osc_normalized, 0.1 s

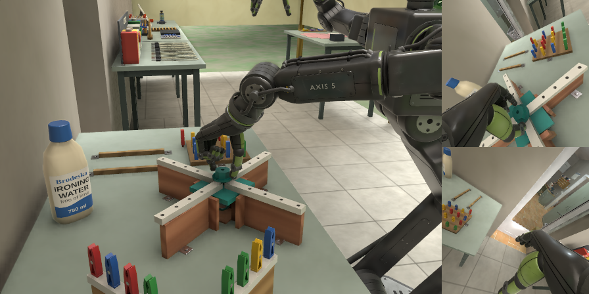R 353 -382 383, 0 0 -100, 100 0 0, 96, tips 15 -12 123, 21 106 124, 4 106 125, -13 107 122, -28 104 102. L 514 316 113, 0 1 -100, -75 66 0, 24, tips 16 -20 124, 15 -74 125, 7 -43 74, -10 -41 66, -21 -39 60. Base. Camera 506 1062 464, 1 -93 -38, -100 -2 0

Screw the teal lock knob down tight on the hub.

[0.000, 0.000, 0.000, 0.000, 0.000, 0.000, -1.00, 0.000, 0.000, 0.000, 0.000, 0.000, 0.000, 0.000, 0.000, 0.000, 0.000, 0.000, 0.000, 0.000, 0.000, 0.000, 0.000, 0.000, 0.000, -0.004, 0.002, 0.196, 0.50, 0.000, 0.000, 0.000, 0.000, 0.000, 0.000, 0.000, 0.000, 0.000, 0.000, 0.000, 0.000, 0.000, 0.000, 0.000, 0.000, 0.000, 0.000]
